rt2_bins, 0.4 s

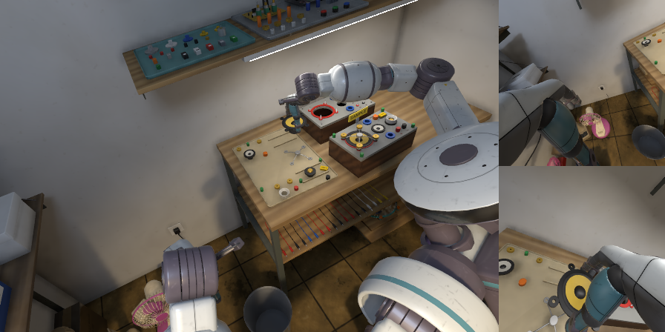R 820 -279 187, 1 1 -100, 82 -57 1, 103, tips 21 -1 154, 33 123 156, 8 121 154. L 513 456 292, 0 0 -100, -100 0 0, 119, tips 21 14 152, 30 -130 154, 6 -130 154. Base. Camera 130 503 944, 59 -42 -69, -69 -71 -16

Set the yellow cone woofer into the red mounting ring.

0 126 55 145 128 127 153 66 128 128 128 128 128 128 128 128 128 128 128 128 128 128 128 0 128 128 128 128 128 128 128 128 128 128 128 128
